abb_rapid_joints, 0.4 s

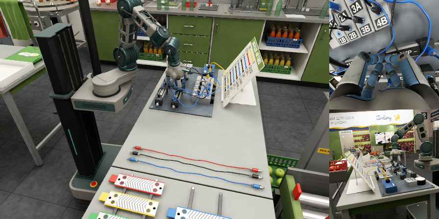R joints -57 85 5 126 -23 47 149, 453 89 928, 11 24 -96, -93 -32 -19, 15, tips 0 -17 158, 16 0 158, 0 16 158, -17 0 158. Torso joints 568. Base. Camera 572 -1043 1584, -14 80 -59, 99 17 -1
MoveAbsJ [-56.7,84.8,5.4,125.9,-23.1,47.5,149.0], vmax, fine, tool0;
g_MoveTo 14.7;
Set_thumb [0.0,-17.3,157.6];
Set_index [16.5,0.0,157.8];
Set_middle [0.0,16.4,157.5];
Set_ring [-17.0,0.0,157.7];
Set_torso [568.0];
Set_base [0.0,0.0,0.0];

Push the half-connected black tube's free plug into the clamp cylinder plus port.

MoveAbsJ [-57.0,84.5,5.9,126.2,-22.5,46.5,148.7], vmax, fine, tool0;
g_MoveTo 13.5;
Set_thumb [0.0,-16.3,157.6];
Set_index [16.5,0.0,156.8];
Set_middle [0.0,15.4,157.5];
Set_ring [-16.0,0.0,157.7];
